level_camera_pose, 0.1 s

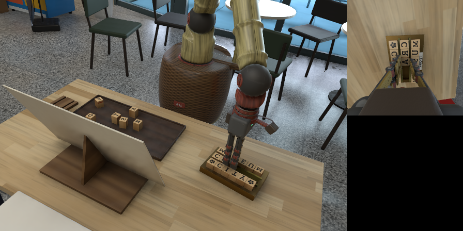R 232 603 621, 1 100 0, 58 -1 81, 25. Base. Camera 668, 4 59 81, 100 -7 0
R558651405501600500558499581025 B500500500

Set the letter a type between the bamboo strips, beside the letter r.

R558651405501600500558499581000
